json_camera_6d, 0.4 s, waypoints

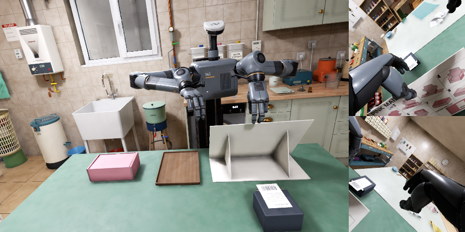R 97 3 770, 16 98 -8, 10 -10 -99, 30, tips 17 24 123, 26 71 125, 6 70 124, -13 40 67. L 327 -3 800, 12 87 48, 7 -49 87, 60, tips 16 -8 124, 27 -85 124, 6 -85 125, -13 -40 66. Base. Camera 614, -10 -93 -35
{"right": {"position": [0.097, 0.003, 0.770], "rotation": [0.982, -0.148, 0.116, 0.102, -0.099, -0.990], "gripper": 0.030, "thumb": [0.017, 0.024, 0.123], "index": [0.026, 0.071, 0.125], "middle": [0.006, 0.070, 0.124], "ring": [-0.013, 0.040, 0.067]}, "left": {"position": [0.327, -0.003, 0.800], "rotation": [-0.990, 0.075, 0.120, 0.068, -0.492, 0.868], "gripper": 0.060, "thumb": [0.016, -0.008, 0.124], "index": [0.027, -0.085, 0.124], "middle": [0.006, -0.085, 0.125], "ring": [-0.013, -0.040, 0.066]}, "base": [0.000, 0.000, 0.000]}

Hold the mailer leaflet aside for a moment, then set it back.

{"right": {"position": [0.097, 0.003, 0.771], "rotation": [0.982, -0.147, 0.116, 0.102, -0.099, -0.990], "gripper": 0.030, "thumb": [0.017, 0.024, 0.124], "index": [0.026, 0.070, 0.125], "middle": [0.006, 0.070, 0.125], "ring": [-0.013, 0.040, 0.066]}, "left": {"position": [0.328, 0.020, 0.825], "rotation": [-0.992, 0.082, 0.101, 0.045, -0.513, 0.857], "gripper": 0.046, "thumb": [0.017, -0.014, 0.124], "index": [0.027, -0.077, 0.124], "middle": [0.006, -0.079, 0.124], "ring": [-0.013, -0.040, 0.066]}, "base": [0.000, 0.000, 0.000]}
